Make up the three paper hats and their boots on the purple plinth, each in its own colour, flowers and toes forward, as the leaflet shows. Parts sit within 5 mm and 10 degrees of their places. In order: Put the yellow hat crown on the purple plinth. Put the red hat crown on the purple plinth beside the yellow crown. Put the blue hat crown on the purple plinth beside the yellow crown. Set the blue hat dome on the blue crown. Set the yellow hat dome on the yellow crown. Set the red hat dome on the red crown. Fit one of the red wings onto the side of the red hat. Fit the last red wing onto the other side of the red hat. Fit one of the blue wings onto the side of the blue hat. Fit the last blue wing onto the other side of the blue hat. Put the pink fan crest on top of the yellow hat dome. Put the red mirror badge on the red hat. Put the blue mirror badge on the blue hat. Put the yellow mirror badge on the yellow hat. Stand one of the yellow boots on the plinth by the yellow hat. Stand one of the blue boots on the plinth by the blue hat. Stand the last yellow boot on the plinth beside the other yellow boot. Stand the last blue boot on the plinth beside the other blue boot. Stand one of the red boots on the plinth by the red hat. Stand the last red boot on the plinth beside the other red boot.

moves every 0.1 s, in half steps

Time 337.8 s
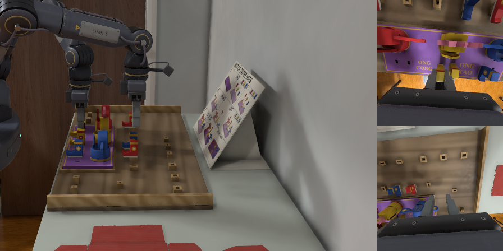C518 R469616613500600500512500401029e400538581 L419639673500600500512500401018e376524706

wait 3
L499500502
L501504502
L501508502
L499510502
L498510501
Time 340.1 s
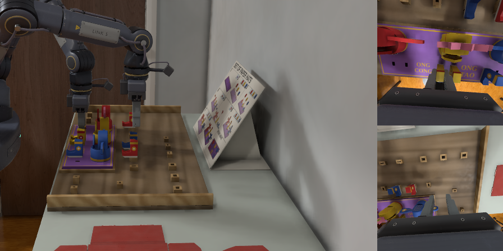C518 R469616613500600500512500401029e400538581 L419643673500600500512500401023e378526705

hold
hold
R498500508 L499492502
R493508529 L499468502
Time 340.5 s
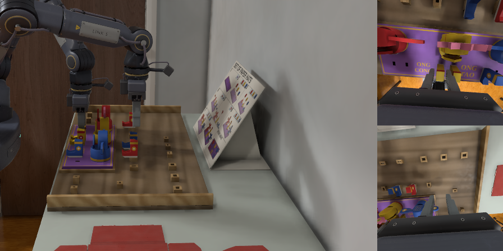C518 R469616614500600500512500401029e400538581 L419642673500600500512500401029e378526705

R490518555 L506440508
R487526586 L522422532
R484534608 L542424561
R483538618 L562444585
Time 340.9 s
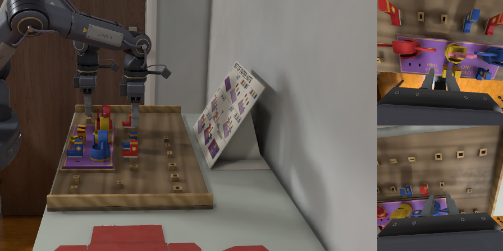C518 R466622633500600500512500401029e404540588 L425627681500600500512500401029e371522712

R482540622 L576468600
R483538618e537528563 L579488605
R485540612 L577500605
R485544600 L579510605
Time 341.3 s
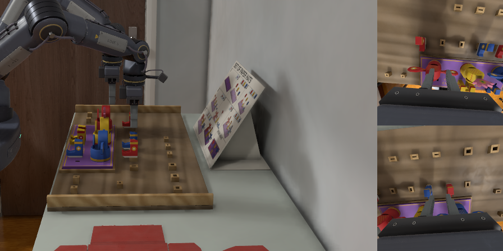C518 R463631657500600500512500401029e411545601 L442625703500600500512500401029e376526720

R488548576 L577524598
R492554541 L568546587
R496554513 L549562565
R498542499 L525568535
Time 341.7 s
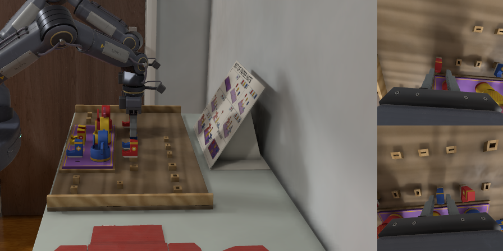C518 R462642664500600500512500401029e415550609 L455635720499600500512500401029e387535725

R499526498 L509562511
L500548500
L498530499
hold
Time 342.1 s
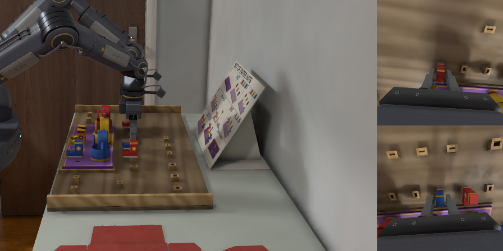C518 R462644664500600500512500401029e416551610 L455645720500600500512500401029e392539726

R498498499 L498502499
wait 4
L499498498
L499498496
hold
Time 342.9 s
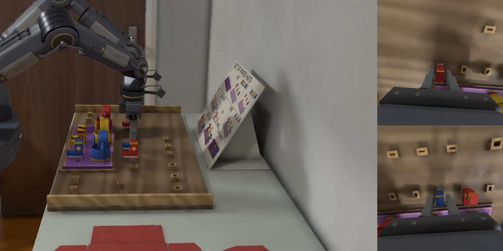C518 R462644664500600500512500401029e416551610 L455645720500600500512500401029e392539726

hold
hold
R498498499500500500486
hold
hold
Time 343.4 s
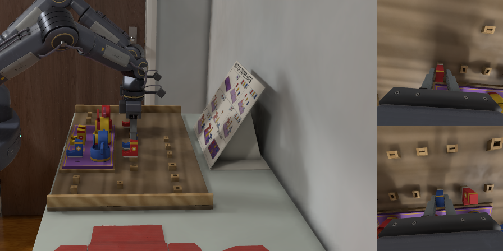C518 R462644664500600500512500401019e416551610 L455645720500600500512500401029e392539726

hold
R498494499
R498476499
R497450497
R492420493
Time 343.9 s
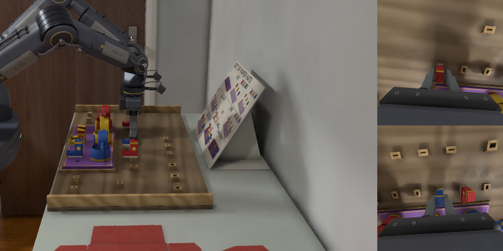C518 R462640664500600500512500401018e415549609 L455645720500600500512500401029e392539726

R481398486e470458476
R464390468
R443400447
R421428428
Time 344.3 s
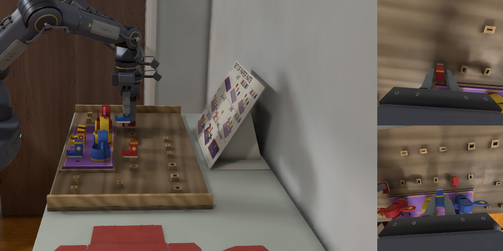C518 R455619658501600500512500401018e405538601 L455645720500600500512500401029e392539726

R408456416
R398484407
R398506409
R403532412
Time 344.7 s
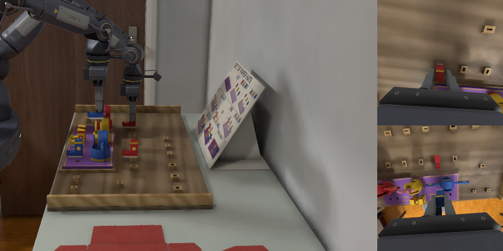C518 R436614640501600500512500401018e386526586 L455645720500600500512500401029e392539726

R414556424
R444578450
R472588475
R490580493e548524500
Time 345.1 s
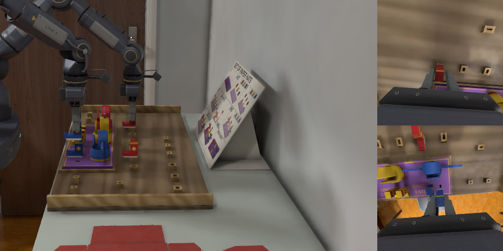C518 R424629629500600500512500401018e380525582 L455645720500600500512500401029e392539726

R496564499
R498544499
R498528499
hold
